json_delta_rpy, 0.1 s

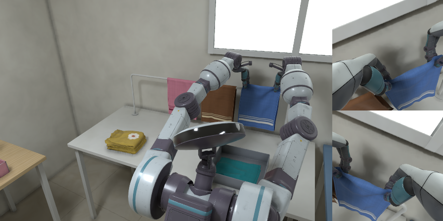R 1080 -136 1199, 8 21 -98, 100 0 8, 0, tips 21 48 152, 30 66 154, 6 66 154. L 1080 51 1197, 7 -21 -97, -100 -1 -7, 0, tips 22 -48 152, 30 -67 154, 6 -68 154. Base. Camera -553 -242 1816, 78 43 -44, 46 -88 -4

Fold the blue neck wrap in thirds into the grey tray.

{"right": {"position": {"x": -0.1, "y": -0.8, "z": 0.5}}, "left": {"position": {"x": 0.1, "y": 0.0, "z": 0.5}}}
